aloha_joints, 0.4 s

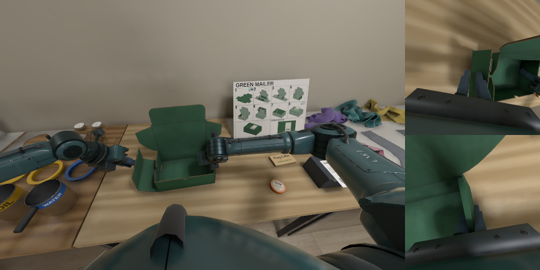R joints 69 35 -96 109 42 -75 -96, 466 -111 25, 42 -1 -91, -1 -100 1, 9. L joints 75 63 -90 113 78 -52 -133, 461 205 97, 29 -37 -88, -13 -93 34, 15. Torso joints 402. Base. Head -10 43. Camera 108 -14 535, 72 -13 -68, -18 -98 0
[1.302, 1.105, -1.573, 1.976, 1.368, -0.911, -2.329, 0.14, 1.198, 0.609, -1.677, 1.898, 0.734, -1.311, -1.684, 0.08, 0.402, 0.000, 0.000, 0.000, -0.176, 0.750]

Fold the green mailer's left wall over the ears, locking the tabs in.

[1.382, 0.862, -1.592, 2.087, 1.013, -1.212, -1.869, 0.44, 1.176, 0.597, -1.696, 1.884, 0.671, -1.298, -1.651, 0.00, 0.401, 0.000, 0.000, 0.000, -0.173, 0.749]
